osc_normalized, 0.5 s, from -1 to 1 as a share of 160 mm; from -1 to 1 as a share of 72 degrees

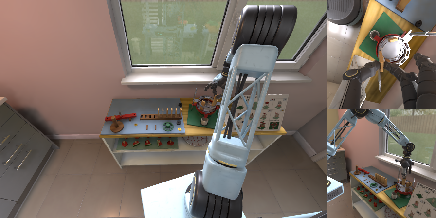R 630 -413 273, 5 1 -100, 99 13 5, 4, tips 0 -15 175, 30 95 177, 0 12 178, -30 95 176. Camera 17 181 919, 66 -19 -72, -28 -96 0

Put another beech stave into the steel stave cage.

[0.009, 0.001, -0.075, 0.007, -0.002, -0.007, 1.00, 0.000, 0.000, 0.000, 0.000, 0.000, 0.000, 0.000, 0.000, 0.000, 0.000, 0.000, 0.000]
